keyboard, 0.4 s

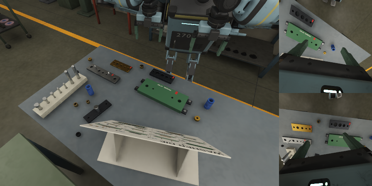R 39 404 676, 0 100 0, 97 0 -23, 110. L 286 389 535, 0 100 0, 97 0 -23, 110. Base. Camera 650, -1 79 61, 100 2 0

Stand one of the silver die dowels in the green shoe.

B 14 -62 2.7
